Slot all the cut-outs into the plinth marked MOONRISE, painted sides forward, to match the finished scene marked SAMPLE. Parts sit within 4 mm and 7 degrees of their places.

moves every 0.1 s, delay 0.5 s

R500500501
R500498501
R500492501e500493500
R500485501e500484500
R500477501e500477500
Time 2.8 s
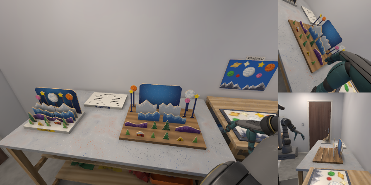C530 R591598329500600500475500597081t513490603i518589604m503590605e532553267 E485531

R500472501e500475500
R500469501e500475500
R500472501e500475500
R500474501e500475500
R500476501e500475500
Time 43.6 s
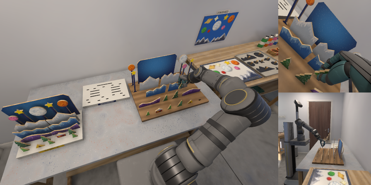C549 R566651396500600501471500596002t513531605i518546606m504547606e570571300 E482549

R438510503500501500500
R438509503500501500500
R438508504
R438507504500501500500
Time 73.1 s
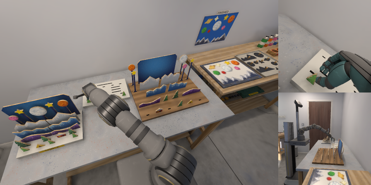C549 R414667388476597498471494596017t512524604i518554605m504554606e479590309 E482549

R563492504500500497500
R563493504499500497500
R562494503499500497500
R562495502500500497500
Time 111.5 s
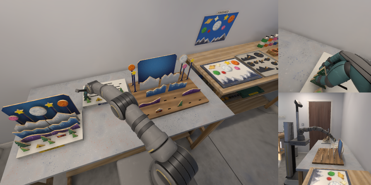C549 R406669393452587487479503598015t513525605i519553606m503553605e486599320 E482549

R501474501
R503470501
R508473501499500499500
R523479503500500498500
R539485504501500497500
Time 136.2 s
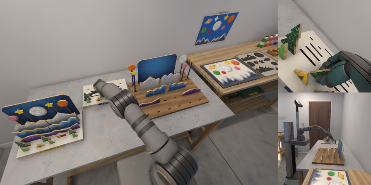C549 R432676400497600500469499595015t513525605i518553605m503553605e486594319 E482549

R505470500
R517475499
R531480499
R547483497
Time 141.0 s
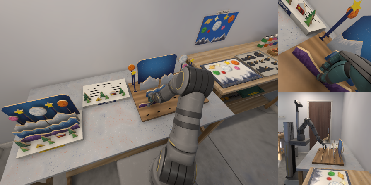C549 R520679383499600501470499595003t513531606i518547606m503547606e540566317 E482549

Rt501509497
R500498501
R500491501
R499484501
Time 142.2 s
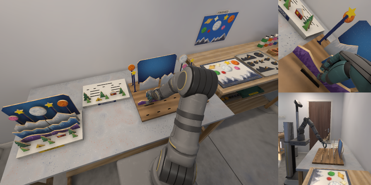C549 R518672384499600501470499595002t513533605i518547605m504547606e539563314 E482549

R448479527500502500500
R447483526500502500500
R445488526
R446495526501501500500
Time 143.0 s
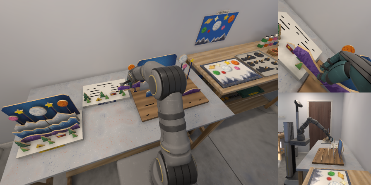C549 R483653400500600500474500596002t513533605i518547605m504547606e517563315 E482549

R491543504
R498535500
R500520499
hold
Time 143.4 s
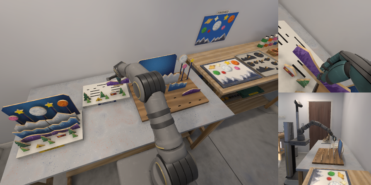C549 R464654411500600500474500597002t513533605i518547605m504547606e506576322 E482549

R501501500
hold
hold
Ri499495499m500496498
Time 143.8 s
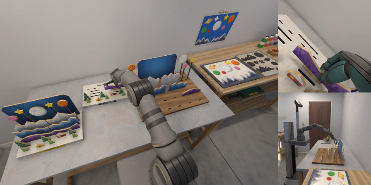C549 R458669414500600500474500597002t513533605i518547605m504547606e501588326 E482549

hold
hold
R502499500
hold
hold
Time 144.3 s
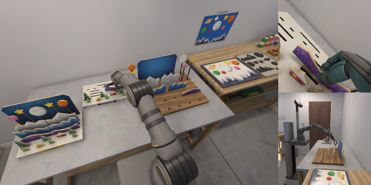C549 R458671413500600500474499597002t513533605i518547605m504547606e500589327 E482549

hold
R500500500
R500502499501499501500
R501504499503497502500
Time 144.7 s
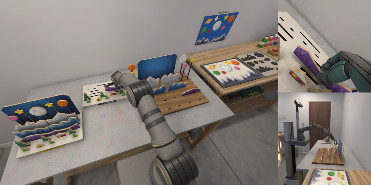C549 R458671413500600500474499597002t513533605i518547606m504547605e500589327 E482549

R501505499504495503500
R501506499503496503500
R501506500
R501506500
R501506500
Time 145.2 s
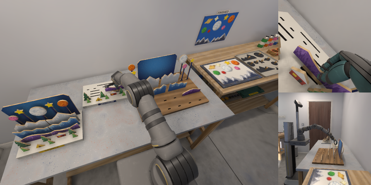C549 R458672413499600501474499596002t513533605i518547606m504547605e500589327 E482549

R500506500
R500506500
R500506500
R501505500
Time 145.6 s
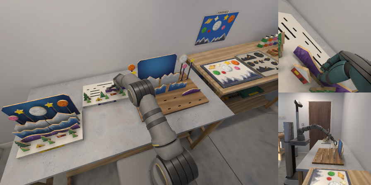C549 R459674413496600504470495595002t513533605i518547606m504547605e502588327 E482549

hold
R501501500
hold
hold
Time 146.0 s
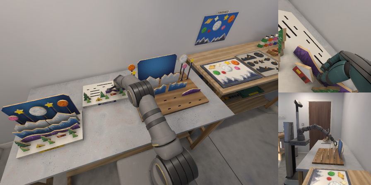C549 R458677413496600504470495595002t513533605i518547606m504547605e501590328 E482549

Rt501508498m500497499
Rt500503499i500498499m500499499
Rt500499500i500501500m500501500
Rm500501500
Rt500498500i500502500m500502500
Rt500498500i500502500m500502500
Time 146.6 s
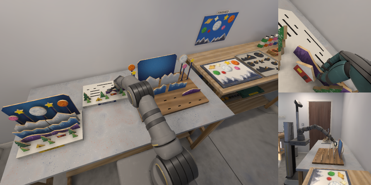C549 R459678413496600504470495595002t513533605i518547606m504547605e501591328 E482549

Rt500495500i500505500m500505500
Rt500494500i500506500m500505500
Ri500504500
hold
hold
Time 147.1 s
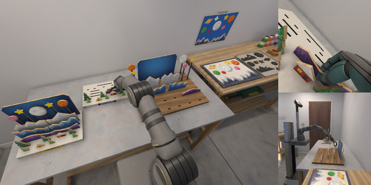C549 R459678413496600504470495595005t513531605i518549606m504548606e501591328 E482549

hold
R501499500
R501490500
R501477500
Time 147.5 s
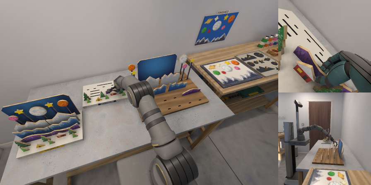C549 R459678413496600504470495595016t513525605i518554606m504553605e501591328 E482549

R504463495
R509455489
R522459482
R536469477499500499500
R550482477
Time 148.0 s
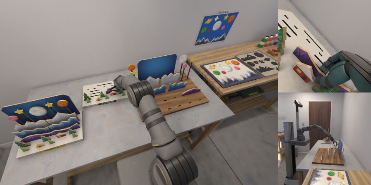C549 R459676413496600504470495595017t513524605i518555606m504554606e501590328 E482549

R558490479498500499500
R563496482
R564498485
R564500487499499499500
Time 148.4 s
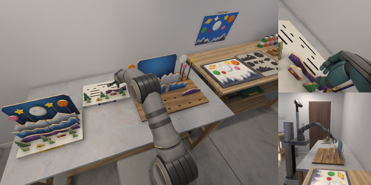C549 R464661409496600505470494595017t513524605i518555606m504554606e505578323 E482549

R564501488
R564502489499500499500
R564502489
R565503489
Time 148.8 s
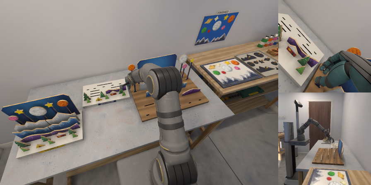C549 R485658401497600503470496595017t513524605i518555606m504554606e517566317 E482549

R565503489499500499500
R565503488
R564503487498500499500
R564504484
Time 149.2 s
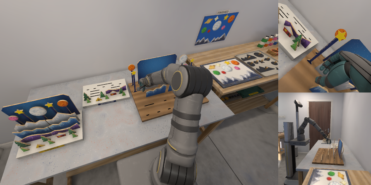C549 R508658396498600503469497595017t513524605i518555606m504554606e535562314 E482549

R563505483
R562506480e543520468
R561507479e539522467
R561507478e535523466
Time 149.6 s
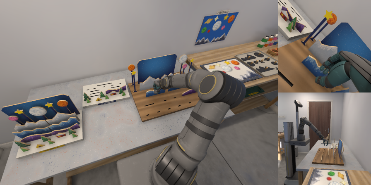C549 R532659391499600502469498595017t513524605i518555606m504554606e554564308 E482549

R561508478e530524468
R560508478e526526469
R559508479e521526472
R550507483e516523478
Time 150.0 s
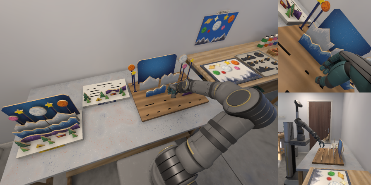C549 R555661384499600501469499595017t513524605i518555606m504554606e570570297 E482549

R539506487e511517485
R523504492e506510492
Re502504497
hold
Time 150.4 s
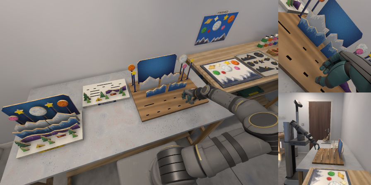C549 R578664376499600501469499595017t513524605i518555606m504554606e582579285 E482549

hold
hold
hold
hold
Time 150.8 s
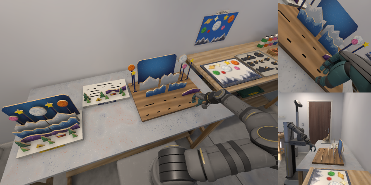C549 R591666371499600501469499595017t513524605i518555606m504554606e587586278 E482549

R499500501
R498500502
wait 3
B502499500
B511494500
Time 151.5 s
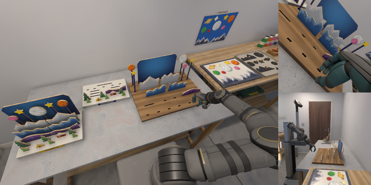C549 R591666371499600501469499595017t513524605i518555606m504554606e587586278 E482549

R500500501 B525487499
B538481499
R500501504499500500500 B546477499
R500500501 B549475499
B547476499
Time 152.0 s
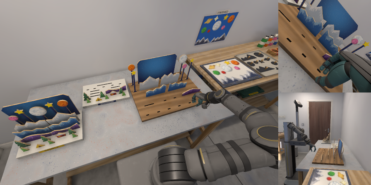C549 R591666372499600501469499595017t513524605i518555606m504554606e587586279 E482549

B540479499
B528485499
B514492499
hold
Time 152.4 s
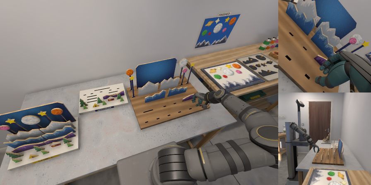C549 R591666372499600501469499595017t513524605i518555606m504554606e587586279 E482549

hold
hold
hold
R499508503
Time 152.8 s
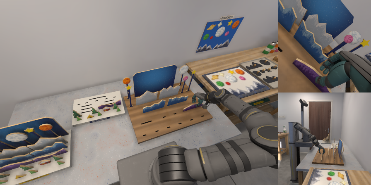C549 R591667371499600500469500595017t513524605i518555606m504554606e587586277 E482549

R499516503
R499521503
R499521502
R499513501
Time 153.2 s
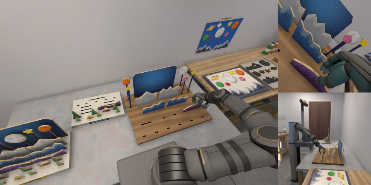C549 R591666371499600500469499595017t513524605i518555606m504554606e587586279 E482549

R499506500
hold
Rt500505500i500495500m500497500
Rt500507500i500493500m500494500
